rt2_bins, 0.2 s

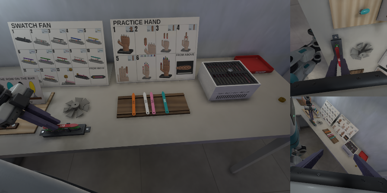R 300 -362 423, 54 55 -64, 83 -47 29, 128. L 302 422 56, 17 -42 -89, 93 36 0, 12. Base. Head 17 49. Camera 145 23 517, 63 19 -75, 29 -96 0

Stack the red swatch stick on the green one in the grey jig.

0 128 128 128 128 128 128 0 128 128 126 128 128 128 236 128 128 128 128 128
